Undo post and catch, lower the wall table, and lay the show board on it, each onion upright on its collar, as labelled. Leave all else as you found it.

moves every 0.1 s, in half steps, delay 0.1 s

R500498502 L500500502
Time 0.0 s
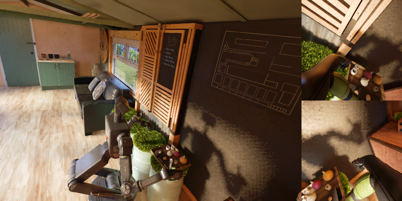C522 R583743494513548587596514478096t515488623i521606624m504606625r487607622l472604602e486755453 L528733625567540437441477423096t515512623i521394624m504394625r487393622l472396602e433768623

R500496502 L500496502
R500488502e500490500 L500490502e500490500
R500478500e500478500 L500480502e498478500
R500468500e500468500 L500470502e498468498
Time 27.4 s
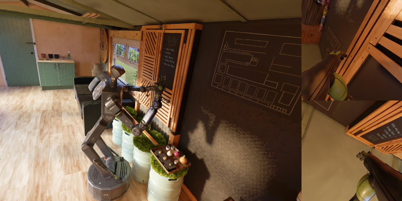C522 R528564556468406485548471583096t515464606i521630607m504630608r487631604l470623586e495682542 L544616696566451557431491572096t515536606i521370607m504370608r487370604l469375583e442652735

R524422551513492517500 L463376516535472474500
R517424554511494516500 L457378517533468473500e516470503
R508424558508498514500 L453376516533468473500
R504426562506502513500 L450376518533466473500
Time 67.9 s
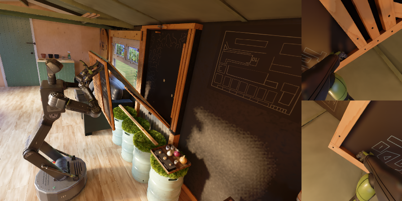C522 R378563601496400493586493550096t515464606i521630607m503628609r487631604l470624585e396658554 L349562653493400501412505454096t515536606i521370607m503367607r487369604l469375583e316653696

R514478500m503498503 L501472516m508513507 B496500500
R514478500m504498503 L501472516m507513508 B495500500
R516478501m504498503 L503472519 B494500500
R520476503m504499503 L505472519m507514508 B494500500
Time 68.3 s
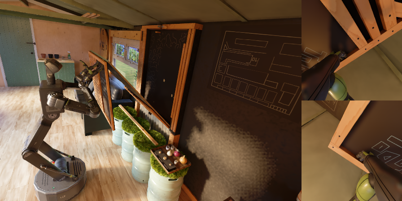C522 R378563601496400493586493551096t515464606i521630607m503629609r487631604l470624585e394659553 L349562653493400501411505454096t515536606i522370607m504368607r487369604l469375583e314653695

R520476503 L505470521 B493500500
R524478504 L508472522m506515508 B492500500
R526478504 L510472524m506516508 B491500500
R525478506m503499502 L510472524 B491500500
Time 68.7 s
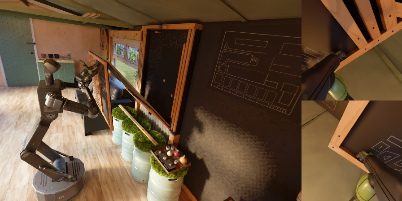C522 R377563601496400493586493551096t515464606i521630607m504630609r487631604l470624585e391659551 L349562652493400501411505454096t515536606i522370607m504367607r487369604l469375583e311653694

R527478507 L512472524 B490500500
R529476507e504490499 L512472524m505517508 B490500500
R529476507 L514472525 B489500500
R529476507m504500502 L514472525 B488500500
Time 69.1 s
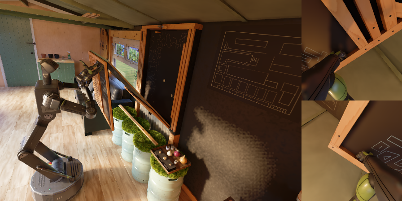C522 R378563601496400493586493551096t515464606i521630607m504629609r487631604l470624585e387658548 L349562653493400502411505454096t515536606i522370607m505368608r487369604l469375583e307654691

R531476509 L514472525506494477500m504517508 B487500500
R531476509m503500501 L516470525 B487500500
R531476507m503501501 L516470525m504517509 B486500500
R533476508 L516472525m504517509 B486501500
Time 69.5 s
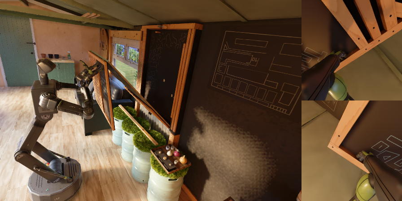C522 R378563601496400493586493551096t515464606i521630607m505629609r487631604l470624585e382659545 L349562653493400502411505454096t515536606i522370607m505369608r487369604l469375583e301654689

R533476510 L518472525 B485501500
R533476510m503501501 L518470527m503518508 B485500500
R535476510 L518470527 B484500500
R535476510m502502501 L518470527 B484500500
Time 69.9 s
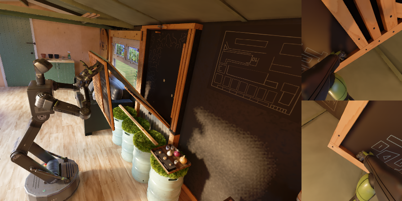C522 R378563601496400493586493551096t515464606i521630607m505629609r487631604l470624585e376658542 L349562653493400502411505454096t515536606i522370607m505370609r487369604l469375583e296654685

R535476510m501502501 L518470527 B484500500
R535476510515504484500 L518470527 B484500500
R537476510 L520468526m502516508 B483500500
R534476512m501503501 L520468526e513478496 B483500500
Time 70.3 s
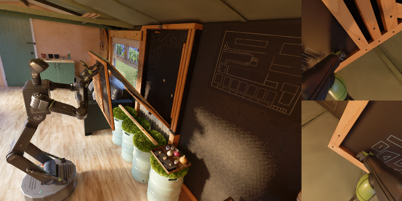C522 R378563601496400493586492551096t515464606i521630607m505629609r487631604l470624585e369658540 L349562653493400502412506454096t515536606i522370607m505371609r487369604l469375583e291654681

R534476512 L518470525 B483500500
R534474512 L518468525m501515507 B483500499
R535474510m500503501 L520468526 B483500499
R535474510 L518468525 B483500500
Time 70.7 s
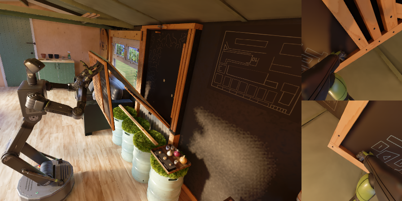C522 R378563601496400493586492550096t515464606i521630607m505629609r487631604l470624585e363657538 L349562653492400502412506453096t515536606i522370607m505372610r487369604l469375583e285653676

R533474510m500504500 L518468523m501513506 B483500500
R533474510 L518468523m501513506 B483500500
R533474510m499504500 L519468521 B483500500
R531474509 L519468521m500512506 B483500500
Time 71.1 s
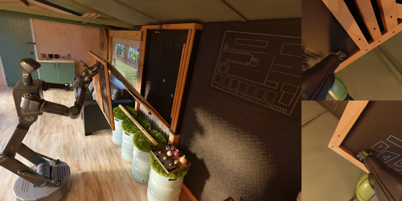C522 R378563601496400492586492550096t515464606i521630607m505629609r487631604l470624585e356656536 L349562653492400502412506453096t515536606i522370607m505372610r487369604l469375583e281652671

R531474509m499505500 L519468521 B483500500
R529474509 L517468521507496481500m499511506 B484500500
R529474509m499505499 L517470521m499511505 B484500500
R529472509 L517470521m499511505 B484501500
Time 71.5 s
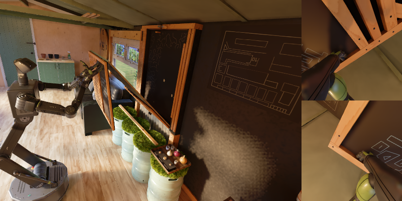C522 R378563601496400492586492550096t515464606i521630607m504629609r487631604l470624585e349654535 L349562653492400501412506453096t515536606i522370607m505372610r487369604l469375583e276650666

R527472509 L515470519m499510505 B484501500
R525474508m499505499 L515470519m499509505 B485500500
R525472508 L515470519m499509505 B486500500
R525472506m498505499 L515468517 B486500500
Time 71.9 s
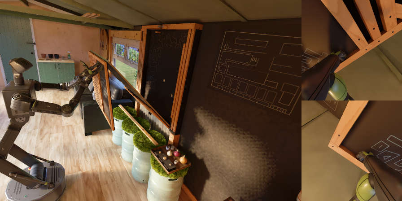C522 R378563601496400492586493550096t515464606i521630607m505630609r487631604l470624585e343652535 L349562654492400501412507453096t515536606i522370607m504372609r487369604l469375583e273649661

R523474508 L513470517m499508505 B486500500
R521474508m498505499 L511470516 B487500500
R521474506 L511470516m499508504 B488500500
R519474505 L511470516m499507504 B489500500
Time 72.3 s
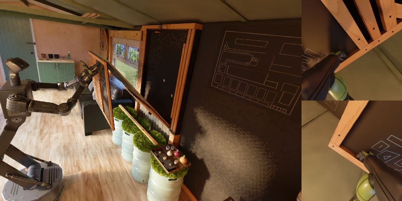C522 R378563601496400492587493550096t515464606i521630607m505630608r487631604l470624585e338650535 L349562654491400501412507452096t515536606i522370607m504372609r487369604l469375583e270646656

R519474505m497505500 L510470514 B489500500
R517474505513502484500 L510470514m499506504 B489500500
R515474505 L508472512 B490500500
R514472502 L504472511m499505504 B491500500
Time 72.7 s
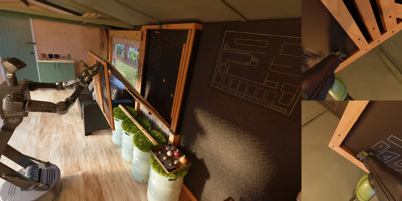C522 R378564601495400492587492550096t515464606i521630607m505630608r487631604l470624585e334647534 L349562654491400501412507452096t515536606i522370607m504371609r487369604l469375583e268644652

R512472502 L504472511 B492500500
R510472502 L503470509 B493500500
R508472501 L503472509m498505503 B493500500
R506472501 L501472508 B494500500
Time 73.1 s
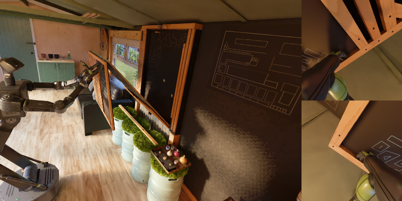C522 R378563601496400492587492550096t515464606i521630607m504630609r487631604l470624585e330645534 L349562654491400501413508452096t515536606i522370607m504372609r487369604l469375583e266642649

R504472499m497505499 L499472506m498504503 B495500500
R502472498 L497472506 B496500499
R502472498 L497472506m498504503 B496500499
R501474496
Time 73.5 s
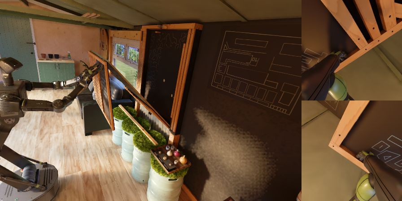C522 R378563601496400492587493549096t515464606i521630607m504631608r487631604l470624585e328644534 L348562654491400501413508452096t515536606i522370607m504371609r487369604l469375583e265641647

R499474494m496504500 L494474501m498503503 B498500500
L494474501
hold
Rm497503501
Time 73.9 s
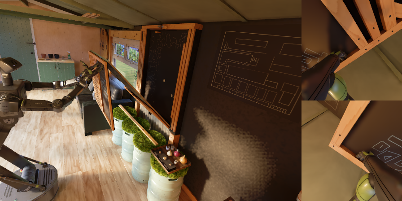C522 R378563601496400492587492549096t515464606i521630607m504631608r487631604l470624585e328643534 L348562654491400501413508452096t515536606i522370607m505371609r487369604l469375583e265641647

hold
Lm497502503
Rm497503501
hold
Rm497502501
hold
Lm497501503
hold
R498496500505500497500 L498496500501500496500m496501502
R494492497510500490500 L494492497502498486500
R488492490518500481500m497505499 L487490494506498477500m496497500
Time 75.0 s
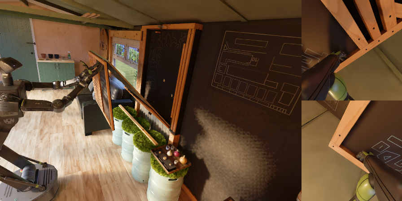C522 R378565601499400495587496550096t515464606i521629607m505627611r487630604l470624585e328646533 L348563653495400502412503452096t515536606i522372608m505375612r487371605l469375583e264643647

R480500484 L475498490508500475500m496496500
R468516476m496504500 L460514485m496497500
R457526468515502486500 L447520479
R453528464 L443522476m496496499
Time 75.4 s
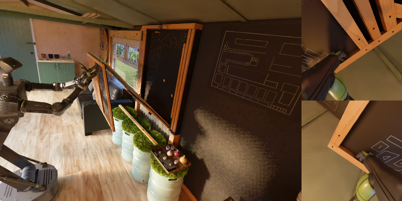C522 R373571598496400493586493550096t515464606i521629607m504629609r487630604l470624585e328654528 L343570650491400500413508452096t515536606i522371607m504372610r487369605l469375583e260651651

R455530466 L445524476m497496500
R457530468517500487500m497505499 L447526477
R459530469 L451526479
R463532469m497505499 L452528482504498476500
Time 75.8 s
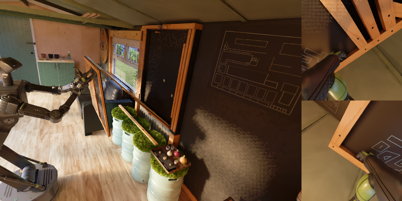C522 R362584592496400493586493550096t515464606i521629607m504630608r487630604l470624585e326666520 L333582645492400501412506452096t515536606i522371607m503369607r487369605l469375583e252662654

R466534472 L456530482
R468536474m498503500 L458530483
R470536475517502483500 L460528485m499500503
R473530477m498502501 L464524488e491508503
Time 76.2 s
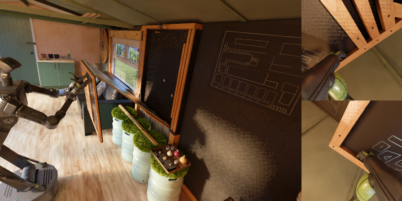C522 R353597587497400493586494550096t515464606i521629607m503631608r487630604l470624585e322675513 L324595639493400501412506452096t515536606i522370607m503368606r487369605l469375583e245672655

R479520478 L467514490i499500500m499500504
R485508481 L474502496m499501504
R490496486m499503501 L482490499m500501505
R495484491 L487480502m500502505
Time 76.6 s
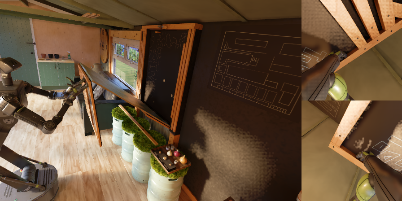C522 R348607584496400494586494550096t515464606i521629607m502631608r487630604l470624585e320680508 L318605636493400501412505452096t515536606i521370607m502367606r487369605l469375583e240676656

Rm500502501 Lm500503506
Lm501505506
R507468495 Lm501506506
Rm500502502
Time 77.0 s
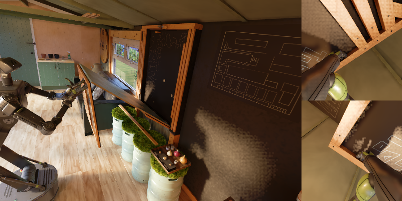C522 R347608583496400493586494551096t515464606i521629607m503631608r487630604l470624585e319681508 L318606636493400501412505453096t515536606i521370607m503366607r487369605l469375583e240676656

Lm501507506
L497462508m501508506
hold
Re518480525 Lm501509506e529484497
Lm501509507
Rm500503501e518486527 Le531488497
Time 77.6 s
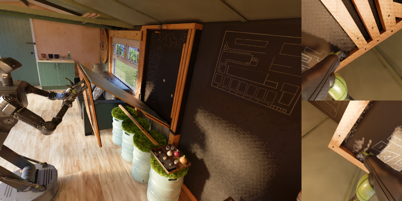C522 R347608584496400493586493551096t515464606i521629607m503630609r487630604l470624585e320681508 L318607636493400501412505453096t515536606i521370607m503367607r487369605l469375583e240677656

R505464493e515490529 Lm501510507e531490497
Rm501503501e515494529 Le533494496
Re517492529 L495460507m502511507e533492498
Re517492531 Le533492498
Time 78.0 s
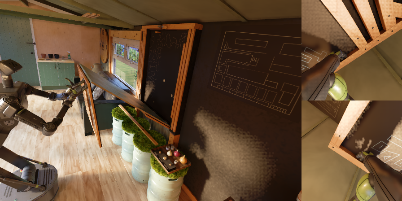C522 R347608584496400493586493551096t515464606i521629607m504630609r487630604l470624585e321684509 L318607636493400502412505453096t515536606i521370607m503367607r487369605l469375583e241680656

Re517494531 Lm502512507e533494498
Re517494531 Lm501512507e533496498
Re517496531 Le533496498
Re517496533 L493460507509496473500m501513507e533496498
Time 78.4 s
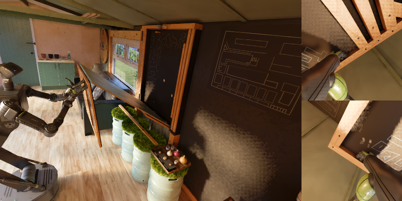C522 R347608584496400493586493551096t515464606i521629607m504630609r487630604l470624585e323688511 L318606636494400502412505453096t515536606i521370607m504368608r487369605l469375583e243684657

Re517498533 Le533498496
Re517498533 Le535498496
Re517498533 Lm500514508e535498496
Re517498533 Le533498496
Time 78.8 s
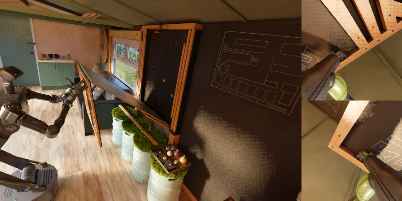C522 R347608584496400493586493551096t515464606i521629607m504630609r487630604l470624585e324692513 L318606636493400501412505453096t515536606i521370607m505368608r487369605l469375583e246688657

Re517496533 L492460509e533496496
R503464492e517496533 Lm499515508e533496496
Re515498533 L493462507e533496496
R503466492e513498533 Le532496493
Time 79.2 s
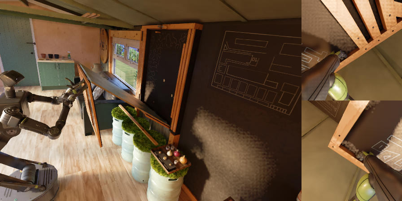C522 R347608584496400493586493551096t515464606i521629607m504630608r487630604l470624585e326697516 L318606636493400501412505453096t515536606i521370607m505368608r487369605l469375583e249692657

R503468492517504485500m500503501e513496531 Lm499515508e530496493
Re513494531 Le530496493
Re511496530 Lm499515508e530498493
Re509496530 L491462507e528496491
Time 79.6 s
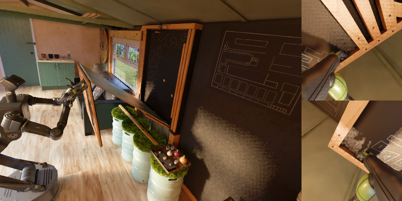C522 R347608584496400493586493550096t515464606i521629607m505630608r487630604l470624585e328701519 L318606636493400501412505453096t515536606i521370607m505369608r487369605l469375583e252696657

R506468491e507494528 Lm499515507e526494492
Rm499504501e507494528 Le524494492
Re507494528 L491464507m499516507e524494490
Rm498504500e505494527 Le524494490
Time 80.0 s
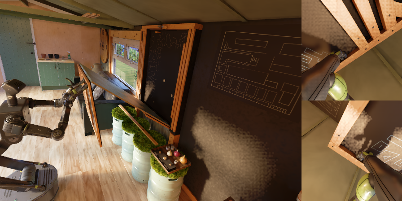C522 R347608584495400493586492550096t515464606i521629607m505630609r487630604l470624585e329704521 L318606636493400501412506452096t515536606i521370607m504369608r487369605l469375583e255699656

Re505494527 Le522496490
Re503494527 L491464507e522496488
R503470492e502494527 Lm498517508e520496487
Re502492525 Le518494487
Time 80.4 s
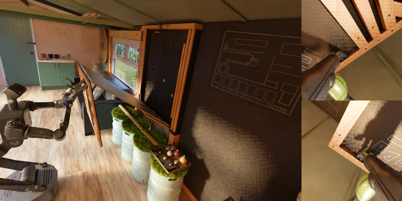C522 R347607584495400492586492550096t515464606i521629607m504631608r487630604l470624585e330706524 L318606636492400501413507452096t515536606i521370607m504369608r487369605l469375583e257702655

Re500494522 L491466507506500477500e520494487
Re500496524 Le519494485
Rm499502501e498496524 Le519494485
Re498494522 Le519494483
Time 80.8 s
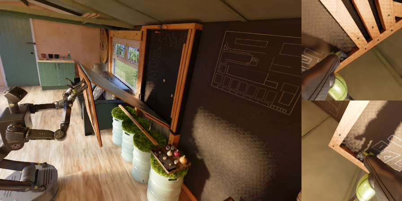C522 R347607584494400492587491549096t515464606i521629607m504631608r487630604l470624585e331708526 L318606636492400500413507451096t515536606i521370607m504369608r487369605l469375583e259704655

Re496496524 L493466505e518496481
R505474493m499501503e496496524 Lm499518509e517494483
Re494494521 Lm500518509e516492480
R505474493514500488500m498500503e494496521 Le516496480
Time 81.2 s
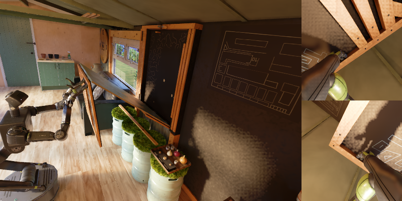C522 R347607584494401492587491549096t515464606i521629607m504632607r487630604l470624585e331710528 L318606636491400500413508451096t515536606i521370607m503369608r487369605l469375583e260706653

R505474493e492496521 Le514494480
Re493496517
Rm499499503e493496517 Le513494482
Re493494517 L493468507e514494480
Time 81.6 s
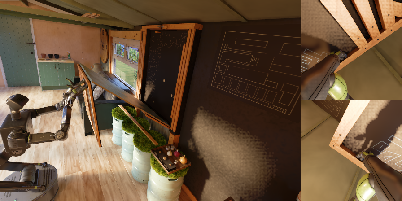C522 R347607584494401492587491549096t515464606i521629607m504632607r487630604l470624585e330711529 L318606636491400500413508451096t515536606i521370607m504369608r487369605l469375583e261707652

Lm500519509e514496480
Lm500519509
Rm499498504e493494515 Le511488484
Rm499497504 Lm500520509
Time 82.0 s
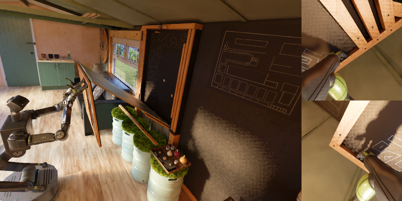C522 R347607584494401491587490548096t515464606i521629607m504632607r487630604l470624585e330711530 L318606636490400500413509451096t515536606i521370607m504369608r487369605l469375583e261708652

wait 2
Rm500496504
Lm501521509
hold
Rm500495505
R504480490 L491472505
R500486488 L487478504m500522510
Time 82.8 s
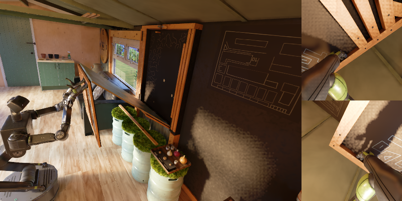C522 R347607584494401491587490549096t515464606i521629607m504632607r487630604l470624585e330712530 L318606636490400500413509451096t515536606i521370607m504369608r487369605l469375583e261708652

R493496483m500494505 L480488501
R486510477 L470502495
R478522472m500493506 L461516491m501522510
R471534467515498486500 L455526488
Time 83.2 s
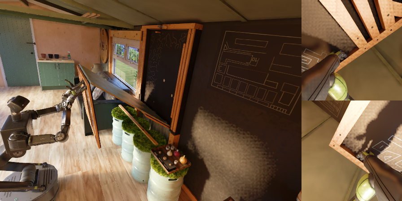C522 R344613582494400492587491549096t515464606i521629607m503632607r487630604l470624585e331718526 L315612634491400500413508451096t515536606i521370607m503369608r487369605l469375583e259714655

R470540464m501493506 L452532486m502523510
R469544466 L450536485502502474500
R471544469m503492507 L451536488
R475546469m504491507 L453536488
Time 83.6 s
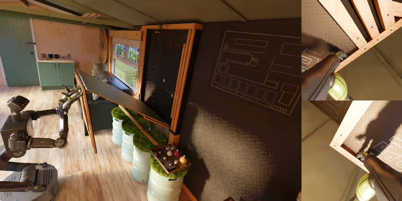C522 R335628577494400494587492549096t515464606i521629607m501632607r487630604l470624585e331730520 L307627629493400501413506451096t515536606i521370607m503369608r487369605l469375583e255726657

R477546470 L455536490m503524510
R478544472m505490507 L457534491
R482540473 L461530491
R484534475m506489508 L463524494m504525510e488530500
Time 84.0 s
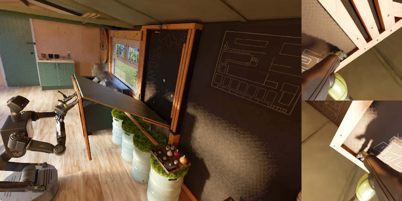C522 R328645573495400495586493550096t515464606i521629607m501632607r487630604l470624585e329743515 L300644625495400501413504452096t515536606i521370607m502369608r487369605l469375583e250739658

R488528476m507489508 L465518494e487524502
R490518478521502481500 L466508496m504524510
R492508478m507489507 L470500497m504524510
R494500479m507489507e497506495 L472492497
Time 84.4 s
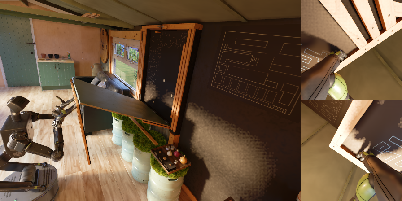C522 R324657571496400495586494551096t515464606i521629607m502631608r487630604l470624585e326752510 L296656623496400501412503453096t515536606i521370607m503370608r487369605l469375583e245746659

R495492481 L474484500m504524510
R499484482m508489508 L475474502m504523511
R501476482 L477466502
hold
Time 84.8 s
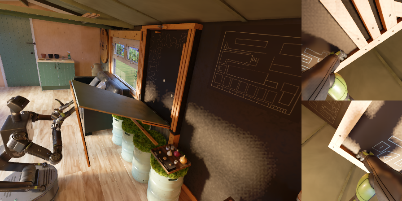C522 R323663570497400495585495552096t515464606i521629607m503630608r487630604l470624585e324755507 L294661622496400501412503453096t515536606i521370607m504370608r487369605l469375583e243750659

hold
L483456505
Lm504523511
R503468482m507490506 L481458505
R499474482m508490506 L477466502
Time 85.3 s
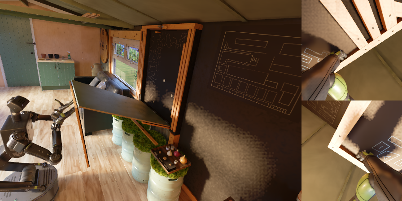C522 R322663570496400495585494553096t515464606i521629607m503630609r487630604l470624585e324755507 L294662622496400501412503453096t515536606i521370607m504370608r487369605l469375583e243750659

R494486479 L474478500
R488500474 L468492497m505523511
R483514471 L463506494506494466500
R477526468 L457518491e489518496
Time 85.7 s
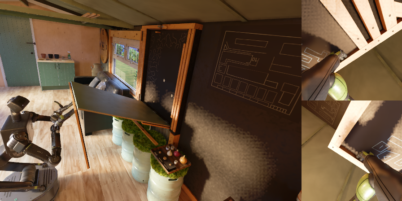C522 R320671568497400495585495553096t515464606i521629607m503630608r487630604l470624585e321760504 L292670620496400502411503454096t515536606i521370607m503369608r487369605l469375583e240755658

R476536465 L455526488e482520499
R477540466 L455530488e478522498
R479542468 L459532491508494465500e478520496
R483542471m510487508 L461532491e480516497
